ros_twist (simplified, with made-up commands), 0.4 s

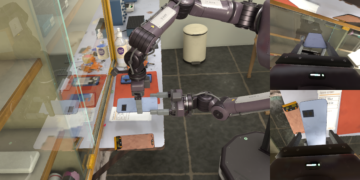R 605 -341 869, 0 0 -100, -69 -72 0, 98. L 568 -305 858, 72 -70 -1, 69 71 -17, 77. Camera 1150 344 1555, -50 -65 -58, -75 66 -9

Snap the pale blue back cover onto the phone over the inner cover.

right_twist: {linear: {x: 0.001, y: -0.002, z: -0.001}, angular: {x: 0.00, y: 0.00, z: 0.00}}
right_gripper: {position: 0.098}
left_twist: {linear: {x: 0.001, y: 0.000, z: 0.000}, angular: {x: 0.23, y: -0.24, z: 0.00}}
left_gripper: {position: 0.071}
